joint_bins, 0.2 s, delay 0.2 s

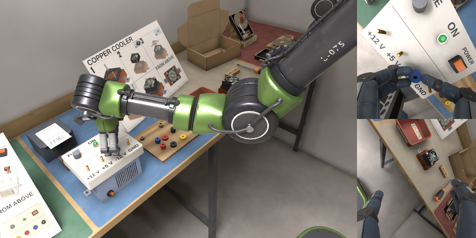R joints -14 -3 116 20 -112 31, 491 -79 172, 57 14 -81, 80 -30 51, 126, tips 0 -75 146, 12 74 147, -12 74 147. L joints 43 29 69 36 -87 106, 545 569 134, -3 3 -100, 84 -54 -4, 15, tips 0 16 129, 12 -15 130, -12 -16 130. Torso joints 781. Base. Camera -64 722 703, 66 -41 -63, -57 -82 -7

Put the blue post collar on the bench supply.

128 128 128 128 128 128 255 128 128 128 128 128 128 128 128 128 128 128 125 128 130 126 1 128 128 128 128 128 128 128 128 128 128 128 128 128
